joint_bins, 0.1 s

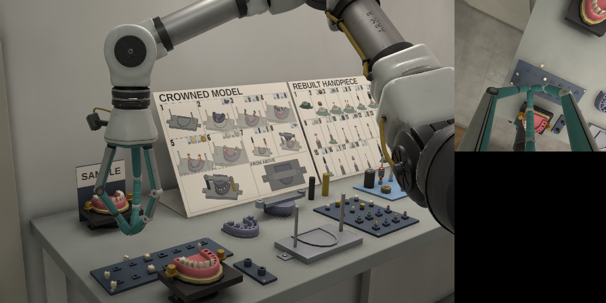R joints -2 133 -4 103 -49 64 -20, 498 -402 89, 3 2 -100, -89 -45 -3, 1, tips 0 -8 200, 6 4 200, -4 2 199. Torso joints 213. Base. Camera 390 366 417, -6 -97 -25, -100 6 1

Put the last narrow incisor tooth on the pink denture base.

137 120 129 135 121 134 100 0 128 128 128 128 128 128 128 128 128 128 128 128 128
